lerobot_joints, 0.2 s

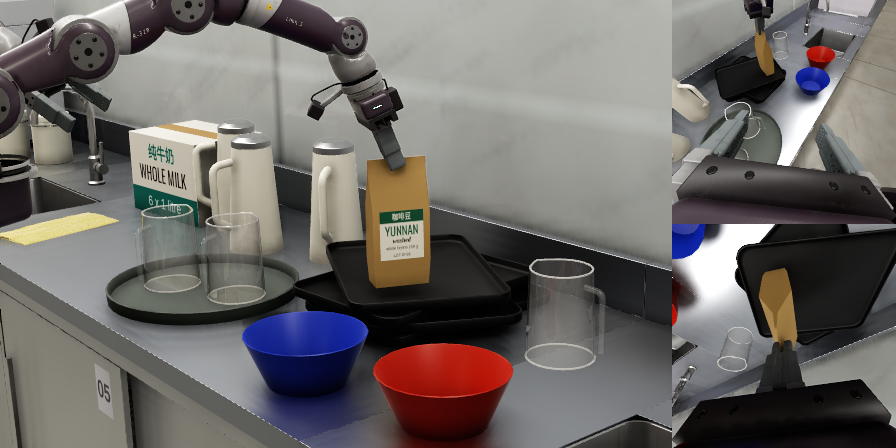R joints 35 67 -10 55 -5 47 13, 581 -570 294, 26 -26 -93, 71 70 0, 3. L joints -21 6 21 126 104 44 19, 361 -91 384, 20 -80 -57, -98 -11 -18, 94. Torso joints 891. Camera -1013 -1470 680, 81 52 -26, 53 -85 -4
{"right_j1.pos": 34.9, "right_j2.pos": 67.0, "right_j3.pos": -9.9, "right_j4.pos": 54.8, "right_j5.pos": -5.2, "right_j6.pos": 47.0, "right_j7.pos": 13.4, "right_grip.pos": 3, "left_j1.pos": -21.4, "left_j2.pos": 6.3, "left_j3.pos": 20.7, "left_j4.pos": 126.3, "left_j5.pos": 104.5, "left_j6.pos": 44.0, "left_j7.pos": 19.0, "left_grip.pos": 100, "t1.pos": 891.3}

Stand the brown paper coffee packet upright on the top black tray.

{"right_j1.pos": 34.8, "right_j2.pos": 67.3, "right_j3.pos": -9.4, "right_j4.pos": 55.1, "right_j5.pos": -5.4, "right_j6.pos": 45.9, "right_j7.pos": 13.7, "right_grip.pos": 4, "left_j1.pos": -21.4, "left_j2.pos": 6.3, "left_j3.pos": 20.7, "left_j4.pos": 126.4, "left_j5.pos": 104.5, "left_j6.pos": 44.0, "left_j7.pos": 18.9, "left_grip.pos": 100, "t1.pos": 891.3}
